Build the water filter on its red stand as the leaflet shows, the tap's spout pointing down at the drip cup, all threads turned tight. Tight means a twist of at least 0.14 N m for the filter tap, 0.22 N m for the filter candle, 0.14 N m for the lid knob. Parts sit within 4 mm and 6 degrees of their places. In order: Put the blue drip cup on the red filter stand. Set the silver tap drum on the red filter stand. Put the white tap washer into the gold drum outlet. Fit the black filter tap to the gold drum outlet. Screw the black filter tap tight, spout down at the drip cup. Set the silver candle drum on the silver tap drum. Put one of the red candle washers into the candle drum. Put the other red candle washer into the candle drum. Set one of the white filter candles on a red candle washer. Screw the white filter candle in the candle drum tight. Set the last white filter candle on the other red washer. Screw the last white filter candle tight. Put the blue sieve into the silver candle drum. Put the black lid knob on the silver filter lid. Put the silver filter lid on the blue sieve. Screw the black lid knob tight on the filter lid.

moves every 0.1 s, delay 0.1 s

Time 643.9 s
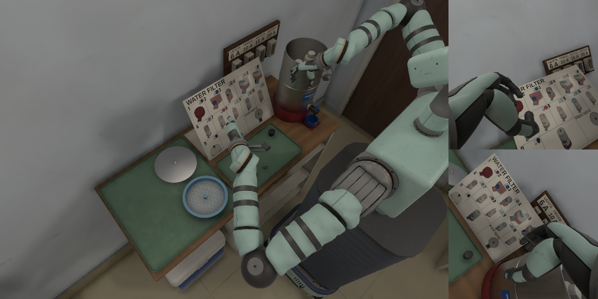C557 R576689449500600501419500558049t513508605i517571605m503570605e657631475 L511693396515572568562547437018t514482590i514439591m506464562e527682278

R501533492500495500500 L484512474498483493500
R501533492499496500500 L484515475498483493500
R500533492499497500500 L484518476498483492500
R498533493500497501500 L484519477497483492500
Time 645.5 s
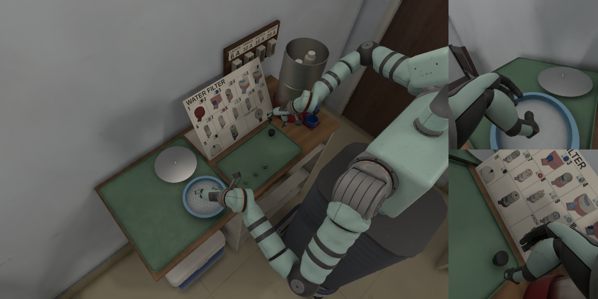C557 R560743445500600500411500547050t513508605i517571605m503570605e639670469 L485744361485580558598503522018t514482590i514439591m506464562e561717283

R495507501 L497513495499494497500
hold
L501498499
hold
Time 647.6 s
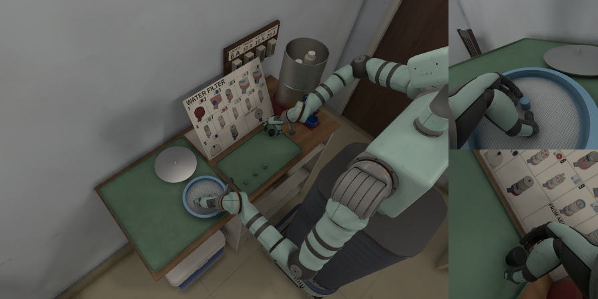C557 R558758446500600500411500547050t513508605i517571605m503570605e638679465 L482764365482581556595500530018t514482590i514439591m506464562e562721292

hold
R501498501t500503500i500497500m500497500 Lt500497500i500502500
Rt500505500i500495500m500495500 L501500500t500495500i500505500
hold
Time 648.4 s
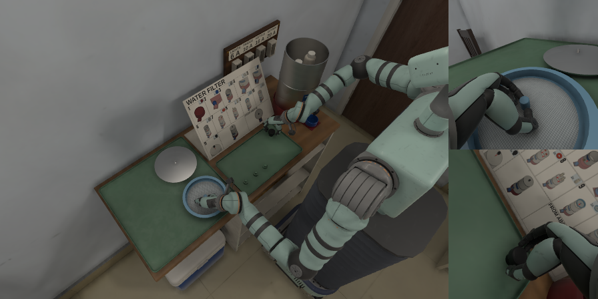C557 R558758446500600500412500547035t513515605i517563605m503562605e637679465 L482764365482581556595500530010t515477590i515446591m506464562e562722292

Rt499504500i500495500m500495500 Lt500497500i500504500
Rt499505500i500495500m500495500 Lt499497501i500504501
Rt500505500i500495500m500495500 Lt499496500i499500500
R501497500t500501500i500499500m501500500 L501498500t499500500i500501500
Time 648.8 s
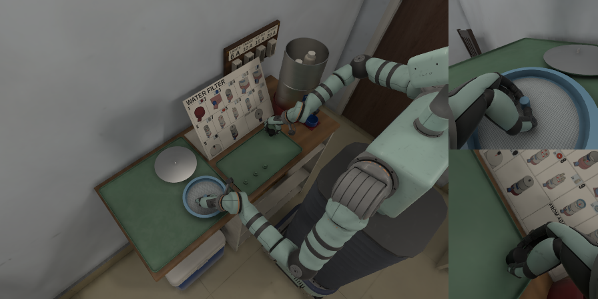C557 R558758446500600500412500547027t513518605i517558606m503557605e637679465 L482764365482581556595500530006t515475591i515449592m506464562e562722292

R501494500t501506499i500496499m500499500 L501496500t500497498i501504498m500500498
R501484499t501513497i500493498m500497499 L501484500t500494497i501507496m500500497
R502471499t501517496i500490497m500495498 L501471500t500497498i500504498
R507458499500499500500t501515496 L503458501500501500500t500497499m500500497e492494494
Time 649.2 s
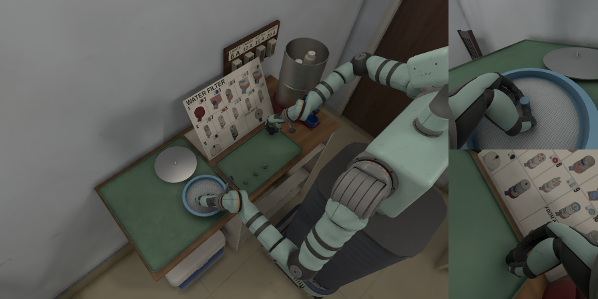C557 R558751446500600500412500547025t513519605i518557605m503557605e638675467 L482758365482581556595500530005t515475590i515450591m506464560e562721291

R513451500500497500500t501516496i499489497m500493498 L505450505500502500500t501496498i501505498m500500497e489494496
R521452499500495500500m500494498 L508449510500503500500t501495499e488496502
R528454499500494500500 L512450515500504500500t501494498i501506497m500500497e487498507
R533456499500494500500 L515453520500506500500t500493497i501507496e486499512
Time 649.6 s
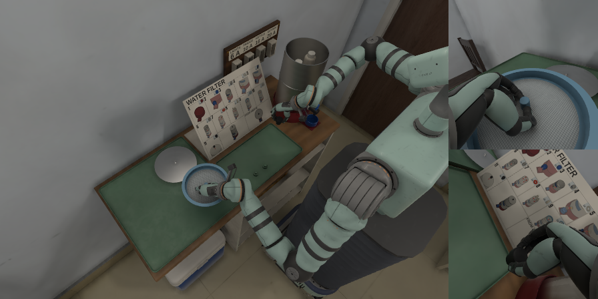C557 R566730445499600501409499541024t513520605i517557605m503556605e646660474 L485736369485581557597500526005t515474590i515450591m506464557e557719291

R536457498500493499500 L517455524500507500500t500492497i501508496m500500497e484500517
R536458498499492499500 L519457525500507500500e483500521
R536459498499493499500 L519458526500508500500m500499498e482500525
R536458498500493499500 L519458526500508500500i502508496e481499530
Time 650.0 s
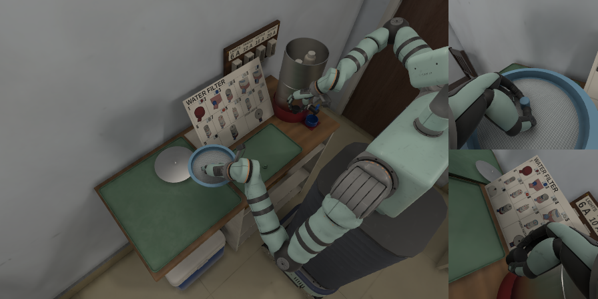C557 R581712445499600500405499531024t513520605i517557605m503556605e663645478 L493718380491581558599500515005t515474590i515450592m506463554e550719300

R536458498500492499500 L519458525500508500500e480497534
R536458499499492499500 L519457525500508500500e480495538
R536458501499493500500 L519457526500507500500e480493542
R535459506500492500500 L519458526500507500500
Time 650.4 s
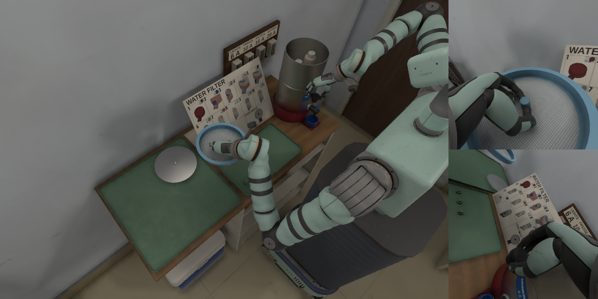C557 R597694445499600500402499520024t513520605i517557605m503556605e684630474 L501699392498581559600500503005t514474590i516450592m506463553e541717317

R534461513500491499500 L519459526500508500500
R533464522499491499500 L521460527500508500500
R531467530499490500500 L523463529500508500500
R527472536500490500500 L525467531500508500500e486477539
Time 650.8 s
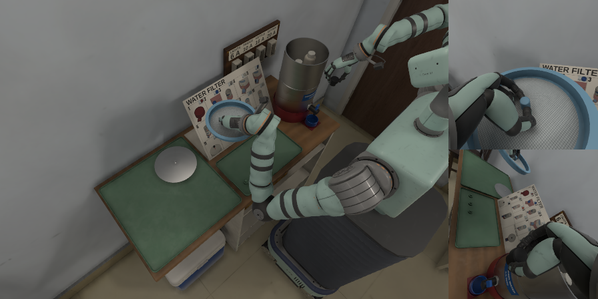C557 R611679454500600500400500506024t513520605i517557605m503556605e707625463 L511682405505581558600500491005t514474590i516450592m506463553e535711339

R524475541500491500500 L527470533500508500500e474467523
R521478544500491500500 L528475533500509500500t502492496e469461514
R520479544500491499500 L529480534500509500500e472460512
R520480544500491499500 L531486535501508499500e485468519
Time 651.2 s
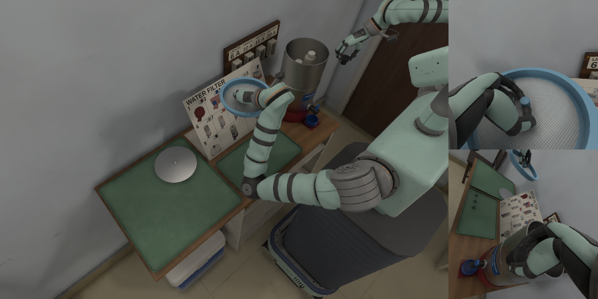C557 R621669474500600499400500491024t513520605i517557605m503556605e714626458 L524671421512582557598501478005t515474590i516450592m506463553e524694348

R519481543501491500500 L533490535501508499500e501482528
R518483538501492500500 L534494536500509499500e513492533
R516485532501493500500 L535497537500509499500
R512488525501495499500 L535498537501508500500
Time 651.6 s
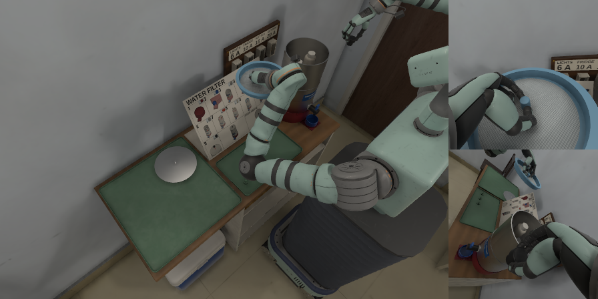C557 R629662492499600500402499479024t513520605i517557605m503556605e712626460 L539669438520582554594500466005t516474590i516450592m506463553e527688362

R508491518500496499500 L534499536501508500500
R504494508 L534499536501508499500
R501497501 L534500536501508499500
Rt501511497i500493498m501496498 L534499536501508500500
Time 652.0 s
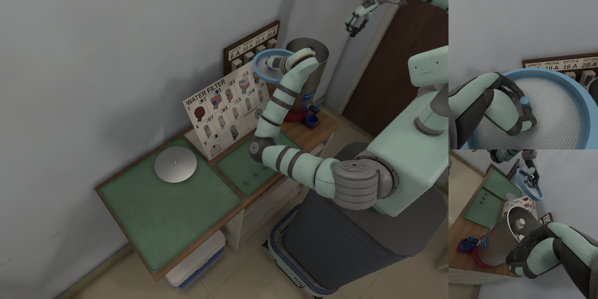C557 R631660497500600499403500475024t513520605i517557605m503556605e710626462 L554669455526582552589499455005t516474590i516450592m506463553e535684374

L535499537501508500500e509477521
L535500537501508500500e502465518
Rm500496499 L533500536501507500500e503461517
L532500535502506499500e510462519
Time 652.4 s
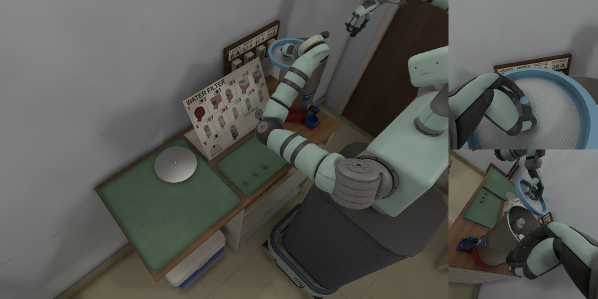C557 R631660497500600499403500475025t513519604i518557605m504556605e710626462 L570669472531582548584500445005t516474590i516450592m506463553e539669384

L532502534502505499500e520474520
L530504529
L527505524
L521504518
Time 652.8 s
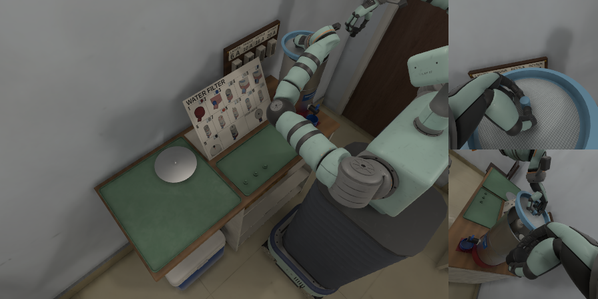C557 R631660497500600499403500475025t513519604i518557605m503557605e710626462 L584671486534581547581500442005t516474590i516450592m506463553e549661392

L515503512
L507501506
hold
L499499498
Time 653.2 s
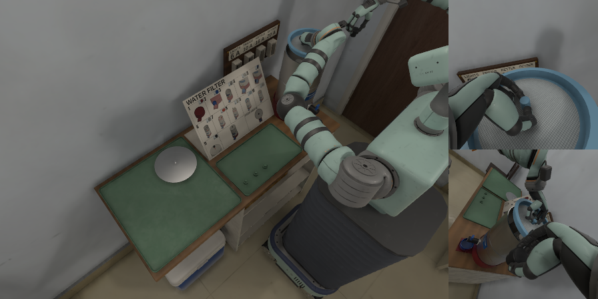C557 R631660497500600499403500475025t513519604i518557605m503557605e710626462 L588673490534581548581500442005t516474590i516450592m506463553e554660394

hold
R500498498
hold
R500498497 L500498497
hold
R499498497
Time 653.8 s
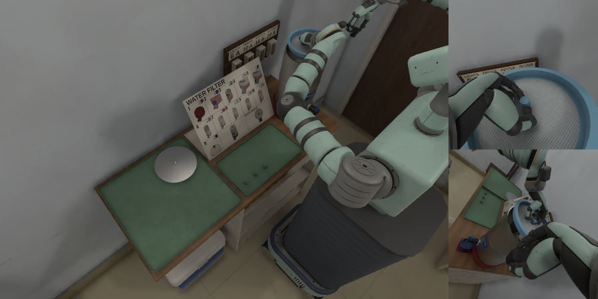C557 R631660497500600499403500475025t513519604i518557605m503557605e710626462 L588673490534581548581500442005t516474590i516450592m506463553e554661394

L499499497
hold
L500498498
L500500498
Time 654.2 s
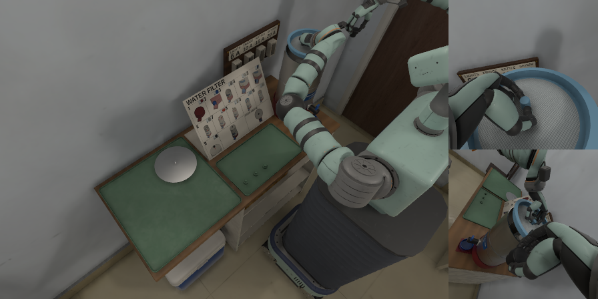C557 R631660497500600499403500475025t513519604i518557605m503557605e710626462 L588673490534581548581500442005t516474590i516450592m506463553e554661394

L499503498
L498505498501500501500
L498505498
L499505498
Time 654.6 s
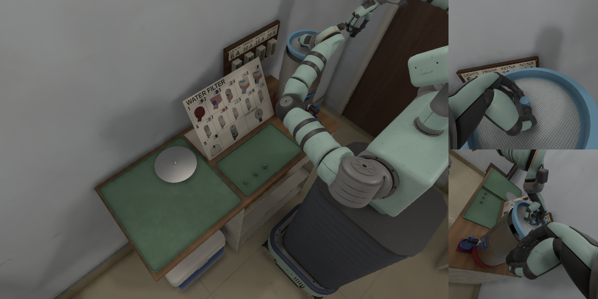C557 R631660497500600499403500475025t513519604i518557605m503557605e710626462 L587675490533581548581501442005t516474590i516450592m506463553e553663393

L499505498
L500505498
L500504498
L500504498501500500500t502492497i501508495
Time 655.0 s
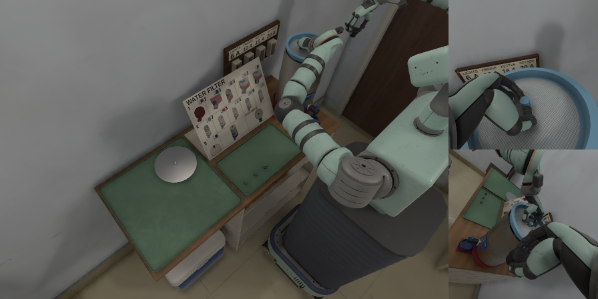C557 R631660497500600499403500475025t513519604i518557605m503557605e710626462 L587678490533581548581501442005t516474590i516450592m506463553e553665393

L500506498
L500507498
L500507498
L500505498
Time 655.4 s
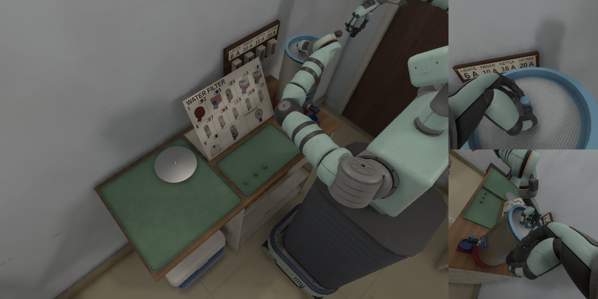C557 R631660497500600499403500475025t513519604i518557605m503557605e710626462 L587682490533580549581502442005t517474590i517450591m506463553e553667392

hold
L500499498
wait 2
Lt500496498i500504498
Lt499500500i500501500
Lt500501500i500499500
Lt500502500i500498500
Lt500503500i500497500
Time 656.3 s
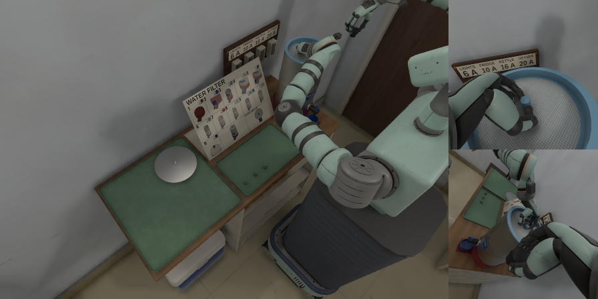C557 R631660497500600499403500475025t513519604i518557605m503557605e710626462 L587683490533581549581502442008t517476590i516449591m506463553e553667392

Lt500503501i500497500
Lt498509500i499491500m500501503
Lt497509500i498491500m500501506
Rt502512498m500495499 Lt496509500i498494500m500501506
Lt495505500i498497500m500500505
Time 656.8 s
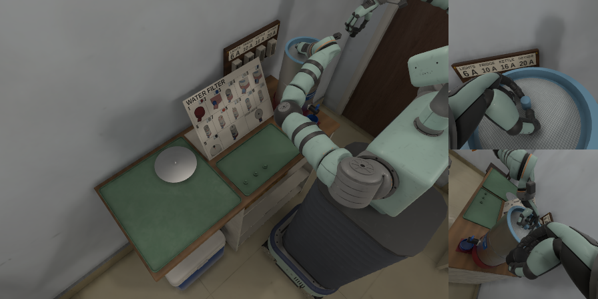C557 R631660497500600499403500475025t513519604i518557605m503557605e710626462 L587683490533580549581502442019t516484590i515441591m506464557e553667392

Lt497501500m500500504
Lt498499500i500502500
Lt499495500i501505499m500499500
Lt499492499i501508498m500500497
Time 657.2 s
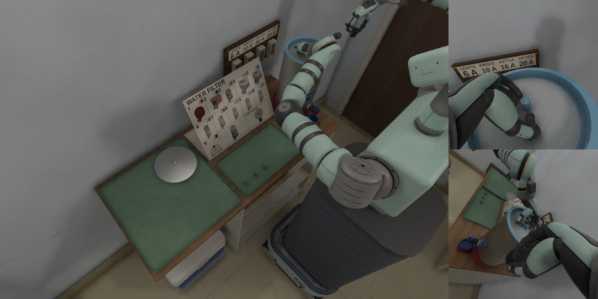C557 R631660497500600499403500475025t514519605i518557605m503556605e710626462 L587683490534580549581502442021t515485590i514440591m506464562e553667392

L499494498500501501500t500491499i501507498
L499484499499503502500t499499500i499496501m500500502
L500480499498507504500t500503501i499493502e499483503
L500486498498511507500
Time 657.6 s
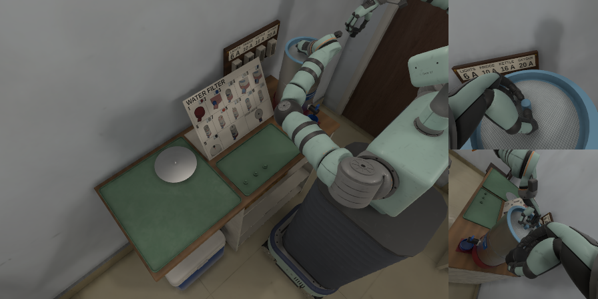C557 R630660497500600499403500475025t514519605i518557605m503556605e710626462 L587679490534582547579503439012t514479590i515444590m506464561e553663393

L500491498497513509500
L500493498497514510500
L500494498497515510500
L500495498496515510500
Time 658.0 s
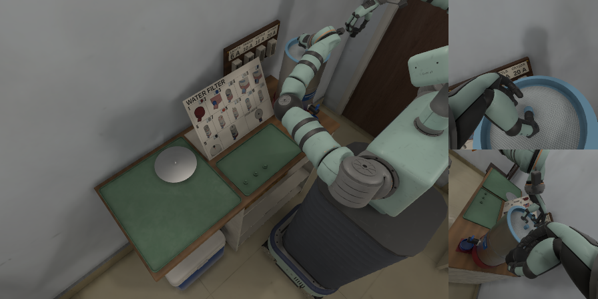C557 R631660497500600499403500475025t514519605i518557605m503556605e710626462 L587676489530588536564509424018t514482590i514439592m506463562e551659393

L500495499496514509500
L501494499497514509500
Rt500512498m501495498 L501494498497515509500
L501495498496515509500
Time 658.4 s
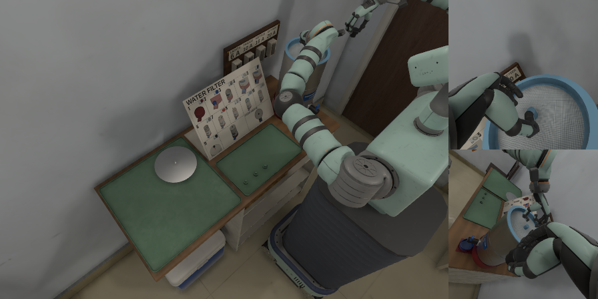C557 R631660497500600499403500475025t514519605i518557605m503556605e710626462 L587674489523594525544513411018t514482590i514439592m506463562e552655394

L501495498496514510500
L500494498497514510500
L500494498497514509500
L501494498496514509500
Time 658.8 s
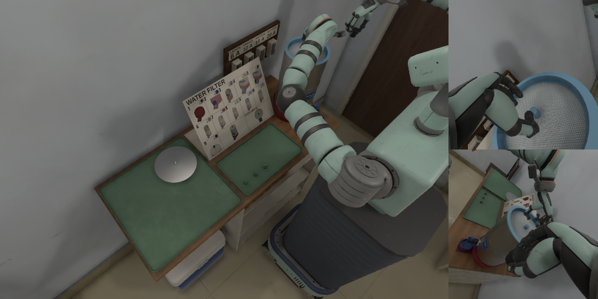C557 R631660497500600499403500475025t513519605i518557605m504556605e710626462 L587673489513598515521512403018t514482590i514439592m506463562e554652395

L501495498496515510500
L501495497497515510500
L501496497498511507500
L500497498499505503500
